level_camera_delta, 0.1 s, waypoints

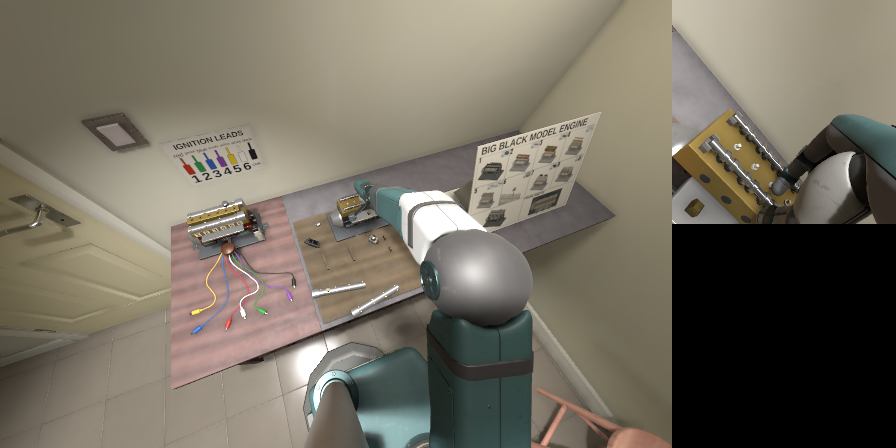R 98 665 477, 15 98 14, -32 -8 94, 6, tips 15 31 125, 15 61 126, 6 44 73. Base. Head 71 60. Camera 1709, 0 87 50, 100 0 0

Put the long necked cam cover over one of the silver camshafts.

R495481495500500500501t500500500i499501500m500500500 B500500500 E499500
